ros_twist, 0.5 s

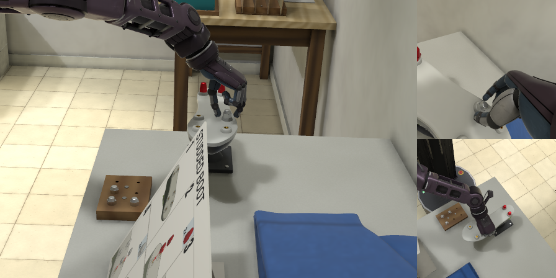R 641 -88 967, 0 0 -100, 100 1 0, 13, tips 13 22 105, 13 58 106, 5 37 62, -8 33 55, -18 33 50. Base. Camera 583 -1344 1499, 2 90 -43, 100 0 4

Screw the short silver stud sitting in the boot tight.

twist: {linear: {x: 0.003, y: 0.000, z: -0.002}, angular: {x: 0.02, y: 0.00, z: 0.46}}
gripper: {position: 0.015}
thumb: {thumb_x: 0.000, thumb_y: 0.000, thumb_z: 0.000}
index: {index_x: 0.000, index_y: 0.000, index_z: 0.000}
middle: {middle_x: 0.000, middle_y: 0.000, middle_z: 0.000}
ring: {ring_x: 0.000, ring_y: 0.000, ring_z: 0.000}
little: {little_x: 0.000, little_y: 0.000, little_z: 0.000}
cmd_vel: {linear: {x: 0.000, y: 0.000}, angular: {z: 0.000}}
